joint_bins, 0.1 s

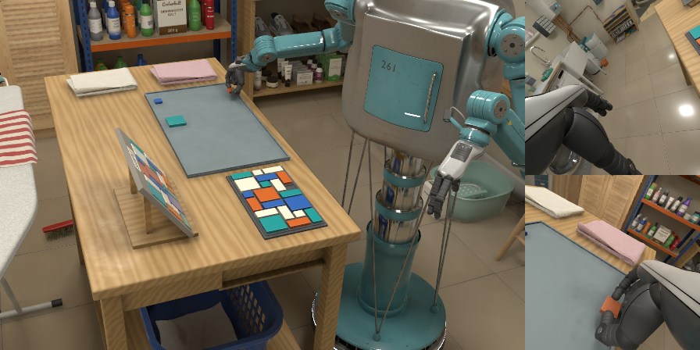R joints -49 14 55 113 12 -63 92, 48 -654 880, 28 -13 -95, -43 -90 0, 10, tips 18 28 107, 18 64 108, 6 43 68. L joints 5 28 -5 144 20 -104 26, 360 252 1006, -3 0 -100, -100 0 3, 96, tips 15 12 123, 21 -106 124, 4 -106 125. Torso joints 390. Base. Camera 1524 619 1782, -67 -51 -54, -62 78 3

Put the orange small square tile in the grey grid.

133 129 121 138 122 117 131 0 128 128 128 128 128 128 128 128 128 128 128 128 128 128 127 128 255 128 128 128 128 128 128 128 128 128 128 128 128 128
